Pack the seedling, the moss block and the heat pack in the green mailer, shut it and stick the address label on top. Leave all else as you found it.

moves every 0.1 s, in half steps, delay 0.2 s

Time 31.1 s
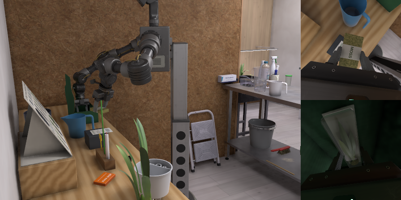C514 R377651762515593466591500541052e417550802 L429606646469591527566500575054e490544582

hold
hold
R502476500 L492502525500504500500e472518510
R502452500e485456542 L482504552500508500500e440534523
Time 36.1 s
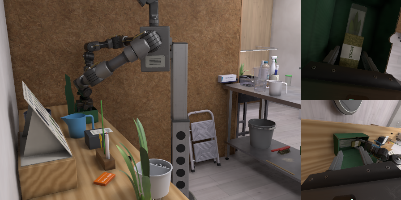C514 R385594808512582445565451441050e434522865 L382643751483591537591500541069e420561672

R515498470497530481500 L517428505
R517500466497532479500 L536428489
R515500466497532479500 L553430470500500500503
R515500466497530479500 L564436451
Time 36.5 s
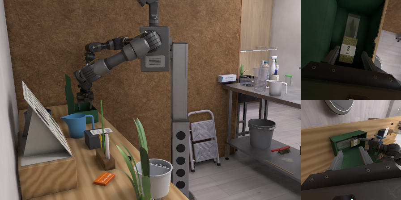C514 R388594802511580441544443431050e436526866 L386628751483591537591500541069e417555667

R516498464497530477500 L568440438
R514498464496530477500 L557450420
R516500464496530477500 L541460407498502498504
R515502466496530477500 L532464402e511456403
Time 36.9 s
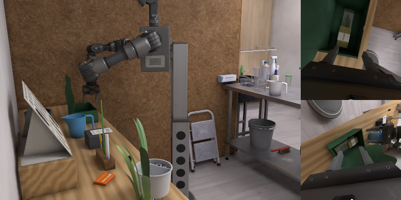C514 R391594794510577437518436425050e438530867 L399615738482591538591501541072e417551651

R512500465497530477500 L528464399e518450402
R512500465496528475500 L523466394e530456397
R512498463496528475500 L517470393500500498504
R512500463496528475500 L513474391
